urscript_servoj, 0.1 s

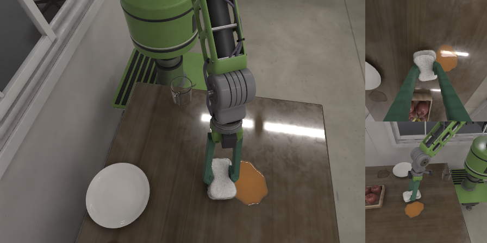R joints 65 57 72 -5 37 14, 387 -709 66, 6 -26 -96, 97 25 -1, 52. Torso joints 115. Camera 345 -920 742, -13 48 -87, 98 19 -5
servoj([1.1281, 0.9868, 1.2560, -0.0911, 0.6408, 0.2531])
rq_move(161)
set_torso([0.115])

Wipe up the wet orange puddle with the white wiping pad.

servoj([1.0955, 1.0835, 1.0798, -0.0909, 0.7063, 0.2793])
rq_move(164)
